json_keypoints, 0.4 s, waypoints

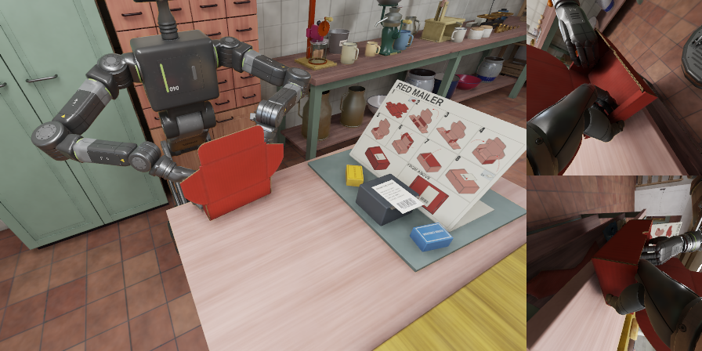R 545 -100 844, 72 7 -69, -16 99 -6, 4, tips 17 36 123, 20 55 124, 4 54 124, -12 56 120, -27 55 109. L 532 101 857, 16 22 -96, -6 98 21, 21, tips 19 -31 123, 21 -68 125, 4 -68 125, -12 -64 121, -27 -65 109. Base. Camera 1175 -182 1430, -71 33 -62, 45 89 -4
{"right": {"points": [458.6, -109.0, 927.1, 546.8, -111.9, 844.9, 543.0, -88.2, 843.5], "thumb": [16.9, 35.8, 123.3], "index": [20.4, 55.4, 123.9], "middle": [4.3, 54.3, 124.0], "ring": [-11.9, 56.5, 120.3], "little": [-27.3, 54.8, 108.9]}, "left": {"points": [512.3, 74.6, 972.0, 530.7, 121.3, 861.0, 533.3, 80.8, 852.2], "thumb": [18.9, -31.3, 123.0], "index": [20.9, -67.6, 124.8], "middle": [3.7, -67.9, 124.8], "ring": [-12.4, -64.2, 121.0], "little": [-27.3, -65.4, 109.5]}, "base": [0.0, 0.0, 0.000]}

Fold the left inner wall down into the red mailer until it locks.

{"right": {"points": [458.3, -110.2, 912.0, 547.5, -111.6, 831.2, 544.4, -91.9, 829.9], "thumb": [17.3, 52.2, 117.5], "index": [20.2, 48.3, 121.3], "middle": [4.5, 50.5, 122.1], "ring": [-11.9, 56.4, 120.3], "little": [-27.2, 54.8, 108.9]}, "left": {"points": [515.5, 77.4, 974.2, 533.8, 118.3, 862.1, 535.6, 92.5, 856.2], "thumb": [18.9, -53.3, 115.0], "index": [20.3, -50.9, 119.9], "middle": [4.1, -58.3, 121.8], "ring": [-12.1, -61.7, 120.2], "little": [-27.2, -65.3, 109.5]}, "base": [-0.1, 0.0, 0.000]}
